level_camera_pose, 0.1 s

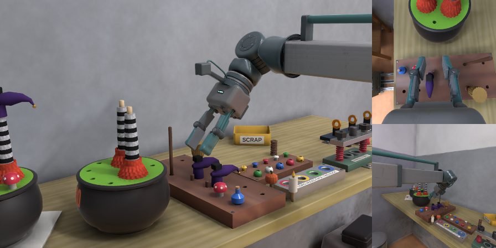R 22 248 819, -55 74 -38, -57 0 82, 35. Camera 1152, -1 24 97, 100 3 0
R506562455445574462443500582035

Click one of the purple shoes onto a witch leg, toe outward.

R517563459445575462444500583035
